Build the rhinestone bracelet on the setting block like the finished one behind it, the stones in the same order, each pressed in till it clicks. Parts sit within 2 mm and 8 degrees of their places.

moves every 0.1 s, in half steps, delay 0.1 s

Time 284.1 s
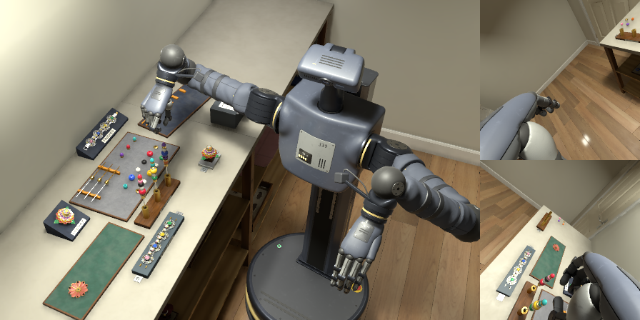C544 R442774569498600497452496412009t517530606i517565608m506543574r490540566l479540559e453779649 L560764434500600500559500581096t515512623i521394624m504394625r487393622l472396602e643762464

B500500429
B500500434
R502500499 B500500441
B500500449
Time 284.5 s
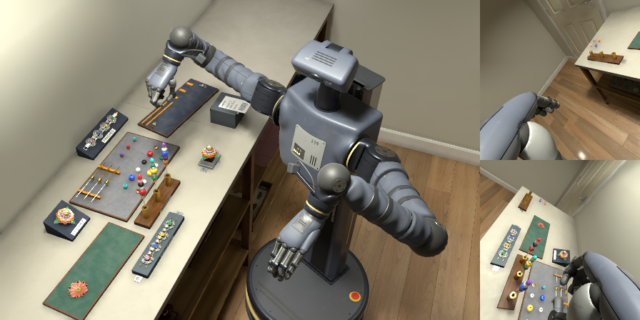C544 R442774598497600497435496424009t517530606i517565608m506543574r490540566l479540559e470779675 L528764441500600500575500567096t515512623i521394624m504394625r487393622l472396602e615762453

R501500497 B500500458
B500500468
L504500498 B500500479
R501498497 B500500490
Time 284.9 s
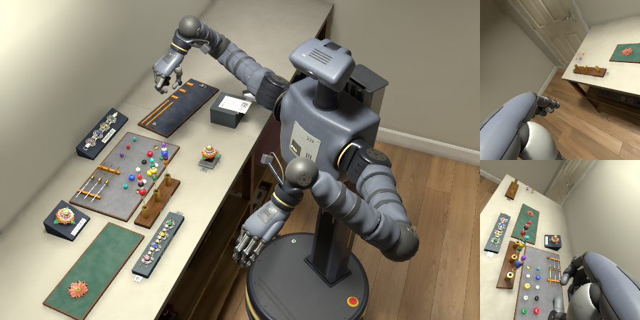C544 R444774614497600498426496433009t517530606i517565608m506543574r490540566l479540559e483779688 L512764448500600500582500557096t515512623i521394624m504394625r487393622l472396602e597762449

L504500498
R501500497
hold
hold
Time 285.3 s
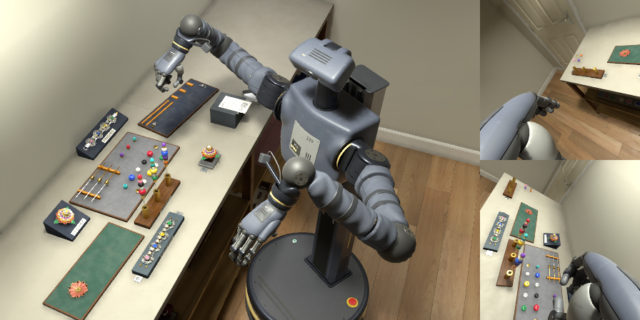C544 R445774615497600498425496433009t517530606i517565608m506543574r490540566l479540559e485778690 L511764448500600500583500556096t515512623i521394624m504394625r487393622l472396602e595762448

hold
R508506512
R518512527
R526524549500498500500
R532536567500494500500
